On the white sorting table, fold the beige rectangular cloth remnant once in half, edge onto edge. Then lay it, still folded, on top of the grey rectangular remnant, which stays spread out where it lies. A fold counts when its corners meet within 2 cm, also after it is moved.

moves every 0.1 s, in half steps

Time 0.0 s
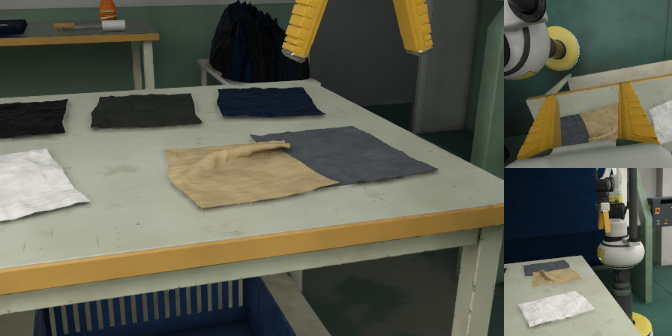C520 R525525406500600500404500472111e620415381

hold
R499502506500502500500
R495506515500506500494
R489512532500514500500
R483520549500522500488
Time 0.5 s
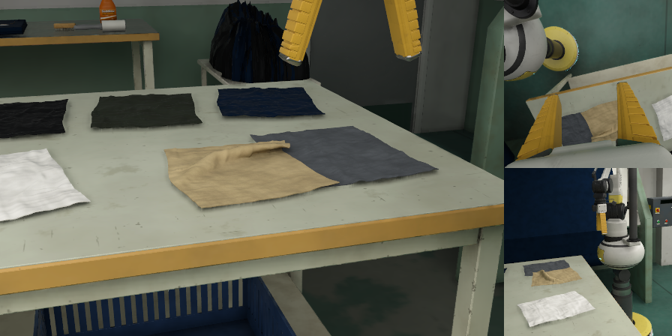C520 R523527411500600500402500480101e617415381

R476526564500530500500
R471528576500534500494
R473530578502534500500
R474530578502536500494
R473530578502536498500
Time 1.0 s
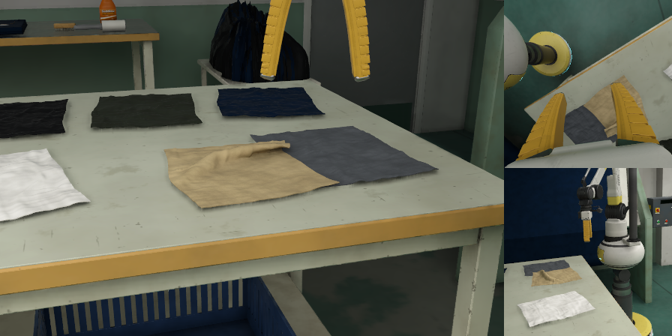C520 R516535431500600499401500512088e599415388

R470530579502534498494
R473530578502534500500
R472530580502536500494
R472532580502536500500
R471532577502534500494
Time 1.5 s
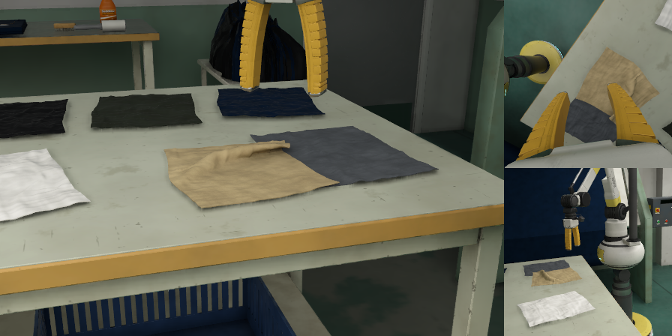C520 R508544453500600499410501544072e582420402

R473530578502534500500
R473530578502536500493
R473530578502536500500
R472530580502536500494
R472530580502534500500
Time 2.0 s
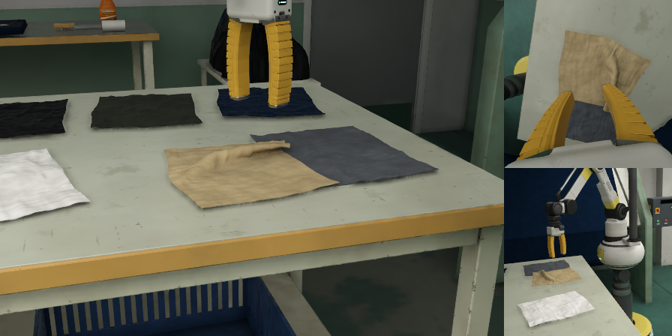C520 R501553475500600499430501572058e570429416

R472530580502534500494
R472532580502536500500
R473530578502536500493
R473530578502534500500
R472532580502534500495
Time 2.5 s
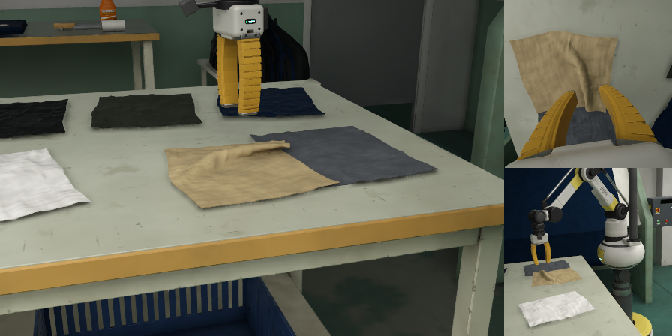C520 R494560494501600499455501589046e560442430

R473530574502534500500
R475526568502532500500
R481520551502522502500
R489512530502514502500
R495504515
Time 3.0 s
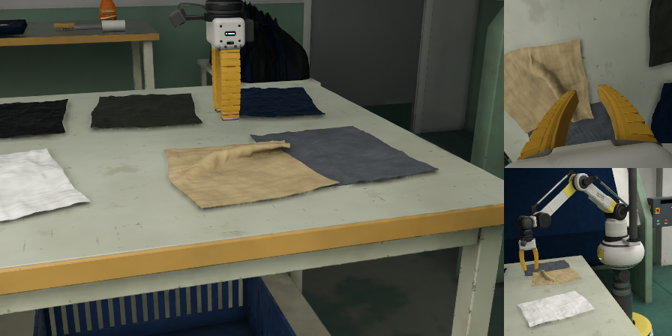C520 R488567510500600499479501598042e555455440

R496502507502502500497
R499502504502502500497
R500500500500502500497
R500500500500500500497
R500500500
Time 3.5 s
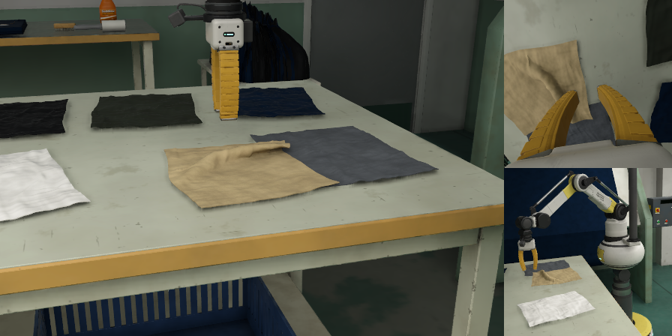C520 R488567511500600500480500598040e555456440

hold
hold
hold
R501508494
R503520488
R502536480
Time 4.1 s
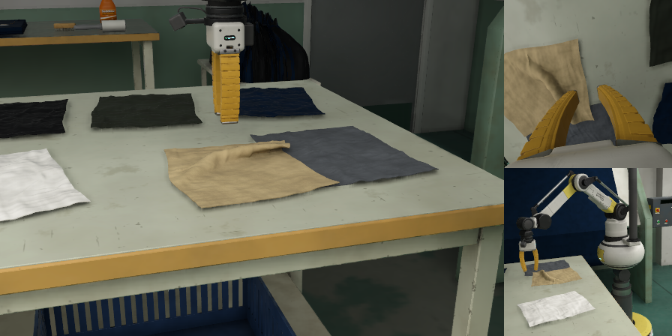C520 R488569510500600500479500598040e555455440

R503548478
R501546486
R499538496
R500530498
R500520500
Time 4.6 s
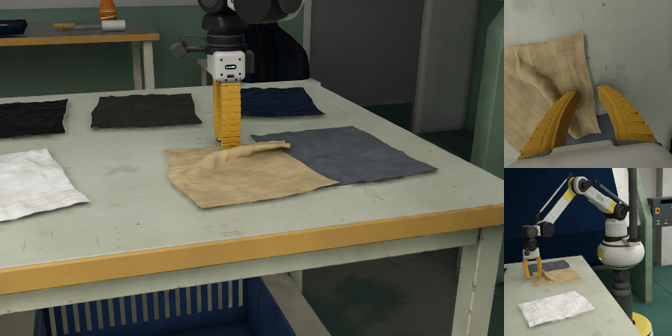C520 R489580507500600500480500598040e552460441

R500510500
hold
hold
R490504508500494500500
R480502514502488500500
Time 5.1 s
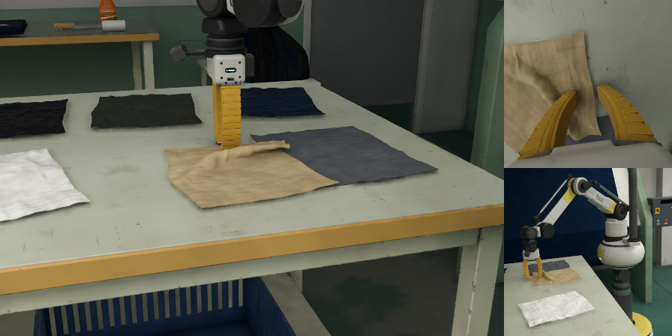C520 R488581507500600499478501597039e552461442

R471502522502480500500
R464502525502476500500
R468504524502478500500
R476504517502484500500
R486502509502492502500
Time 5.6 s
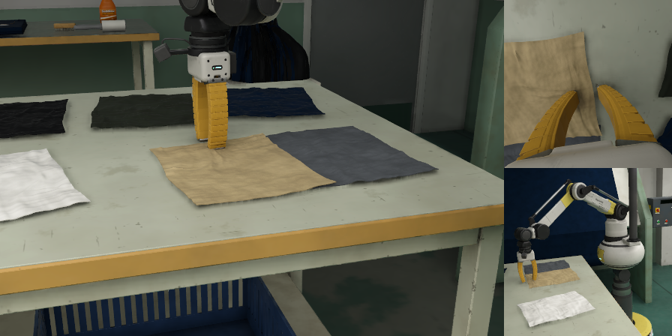C520 R481581512501600500462501592039e549468444

hold
hold
hold
R500504502500500500482
hold
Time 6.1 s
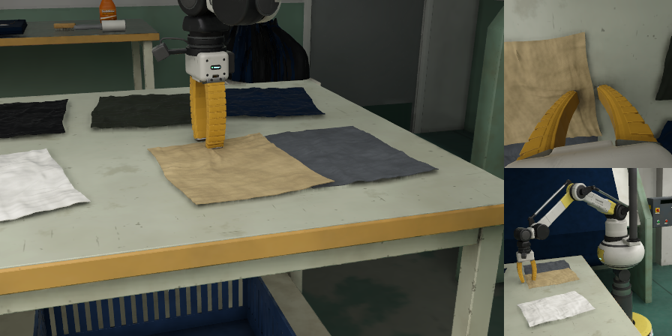C520 R480581513500600500460500591039e548469444

hold
hold
hold
hold
R498502502502500500490
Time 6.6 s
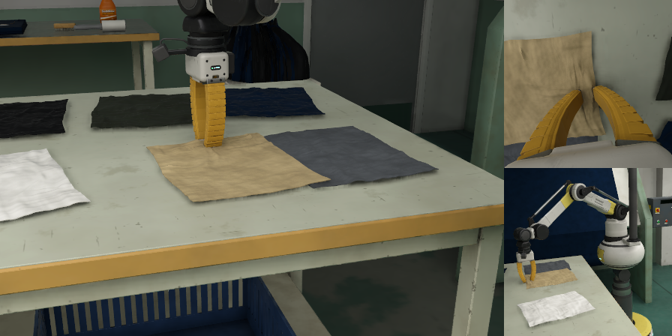C520 R480581513500600499460500591022e548469444

R498502502502500500490
R500502500500500500493
R500502500500500500493
R500502500500500500495
hold
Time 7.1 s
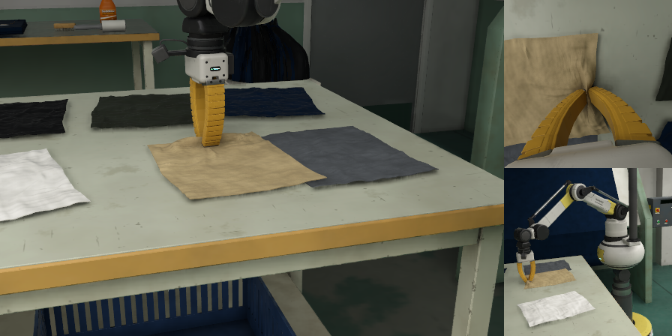C520 R480582513500600500460500591003e548469444

hold
R500500500
R500494500502502500500
R500488498507506504500
R504484491515506505500
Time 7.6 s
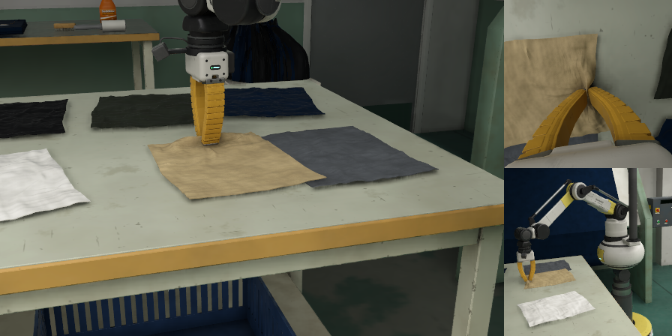C520 R480580513499600502462497592001e549467443

R508482483525504510500
R509482479532502513500
R509484477536500514500
R513486468532500513500
R518488455525500510500
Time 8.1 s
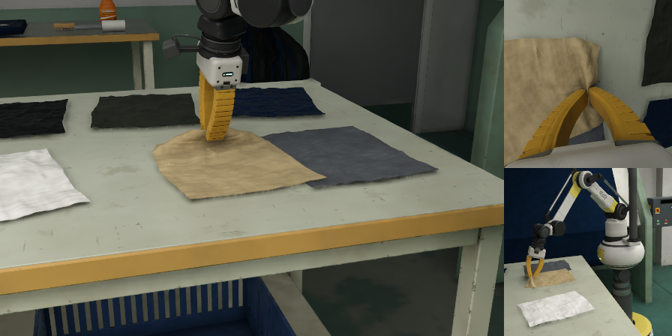C520 R482576507488595530465468588001e553450433

R526490438515500505500
R532494421
R535498416
R532500419
R526500436
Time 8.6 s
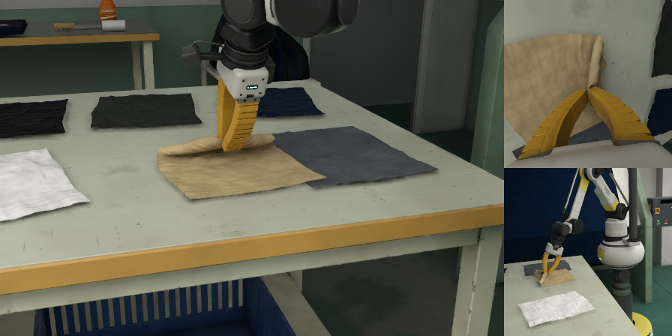C520 R490574488485592537466460585001e556440422

R515500460
R509500479
R504500491
hold
hold
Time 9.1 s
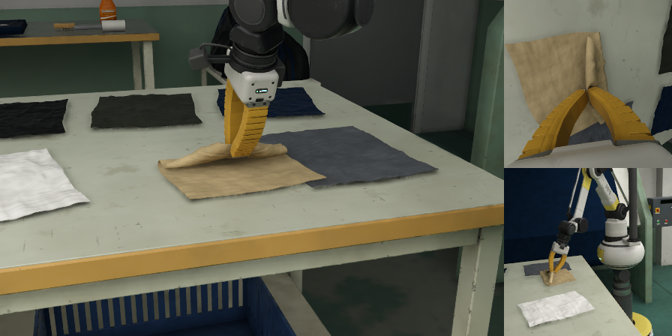C520 R493574480485592536466461586001e557438419

hold
hold
hold
hold
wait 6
R503502488
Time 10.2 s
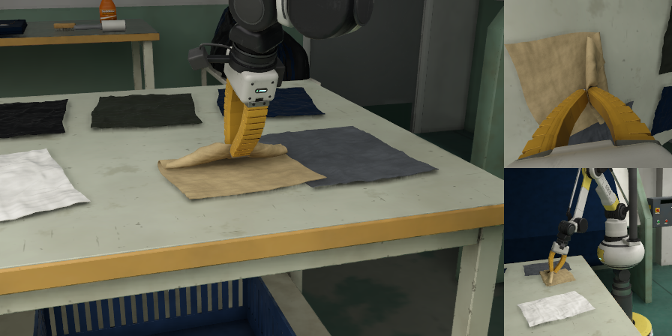C520 R493574480485592536466461586001e557438419

R507502477
R513502460500502500500
R516504446
R516510446500502498500
R515514458
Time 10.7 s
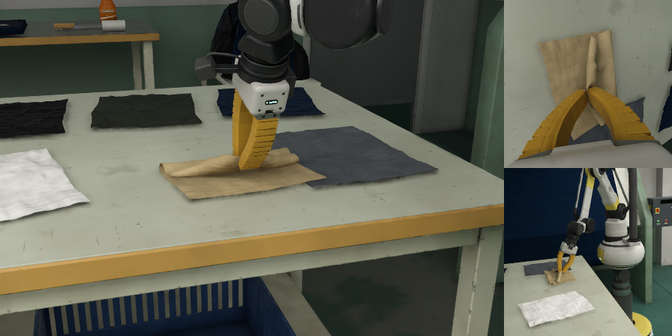C520 R497576468486592537467461586001e556436415

R510516472
R509512479500500500528
R505506489
hold
hold
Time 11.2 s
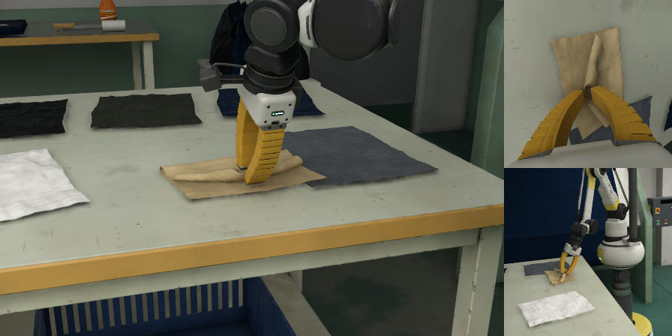C520 R498578464486592537467461586013e555437414

hold
hold
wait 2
R500490500
R500478500498500500511
R500462502494500499500
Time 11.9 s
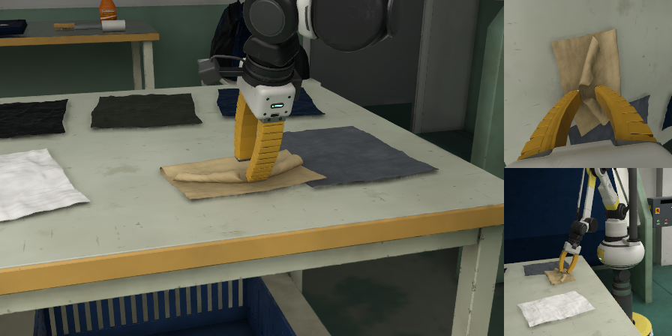C520 R498575464487593536467462586029e557435413

R498452508489500495528
R497460516481500492500
R493472523474500490540
R492480525468500489529
R493484523468500489515
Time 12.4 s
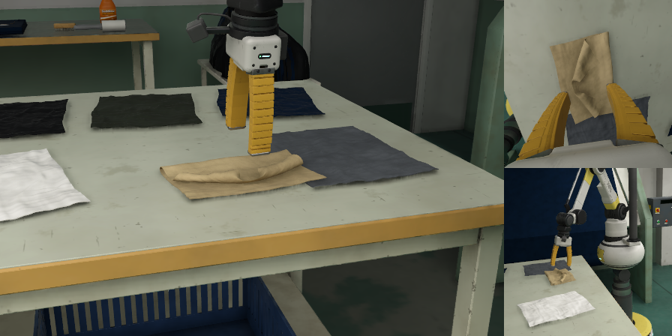C520 R497565469495599513465486593079e563432415

R494488519475500490500
R497492516481500494500
R498494508488500497500
R499498504494500499500
hold
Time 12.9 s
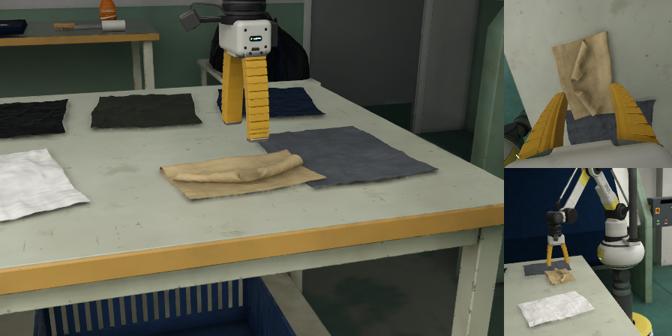C520 R496564472500600500464500593084e562435420

R500500500
hold
hold
R493506505498508500490
R486510507496518499473
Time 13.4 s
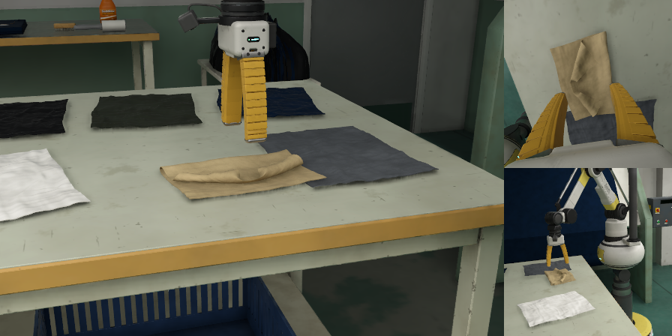C520 R496564473500600500466500594084e561436421

R481514512496526499500
R479514514496530499460
R477516513496532499460
R476518515496532499464
R476518515496532499500
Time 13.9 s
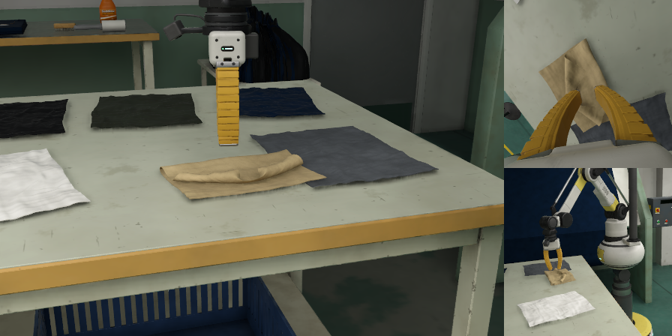C520 R489569476500600495497505600025e556442425

R479520514496532501488
R481530510496526501500
R488540508498516500500
R493540505500508500500
R498532502
